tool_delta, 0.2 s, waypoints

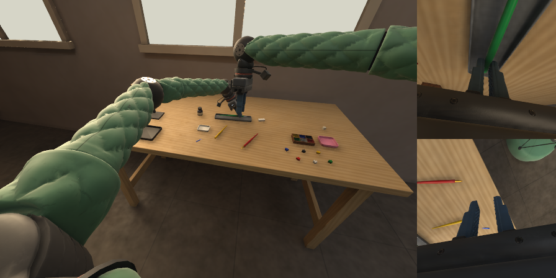R 128 301 588, -1 97 -23, -46 -21 -86, 24. L 203 511 923, 52 85 -9, 17 0 99, 9. Camera 544, 0 61 79, 100 0 0

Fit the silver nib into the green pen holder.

R499500500 L507501508499500500491
